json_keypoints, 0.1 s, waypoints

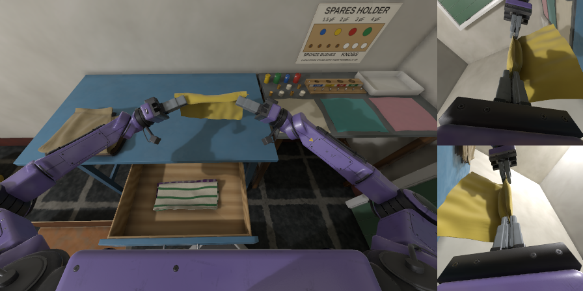R 547 -72 1049, 32 92 24, -61 0 80, 4. L 547 119 1051, 31 -92 23, 60 0 -80, 7. Base. Head 0 55. Camera 122 0 1399, 57 0 -82, 0 -100 0
{"right": {"points": [508.9, -182.4, 1020.5, 554.3, -72.3, 1039.7, 539.5, -72.3, 1059.1]}, "left": {"points": [510.1, 229.8, 1022.6, 555.6, 119.3, 1040.1, 539.4, 119.3, 1061.5]}, "base": [0.0, 0.0, 0.000], "head": [0.000, 0.960]}

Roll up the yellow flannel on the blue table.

{"right": {"points": [513.0, -183.1, 1022.1, 554.2, -72.4, 1047.0, 535.6, -72.4, 1064.5]}, "left": {"points": [511.2, 229.5, 1023.0, 553.9, 119.5, 1048.1, 535.6, 119.3, 1065.6]}, "base": [0.2, 0.0, 0.000], "head": [0.000, 0.955]}
